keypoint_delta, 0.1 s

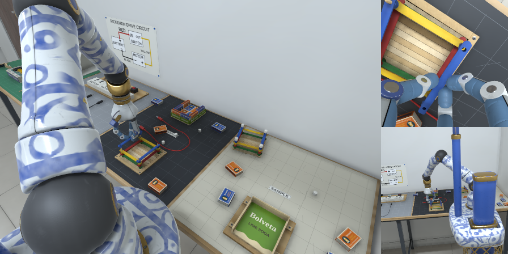R -228 547 655, 2 100 -6, -80 6 60, 8, tips 0 -17 146, 10 6 145, -7 5 145. Base. Camera 614, 0 61 79, 100 0 0

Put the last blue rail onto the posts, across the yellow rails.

R500507500493501505507500495t500506497i500498499m501496499 B500500500
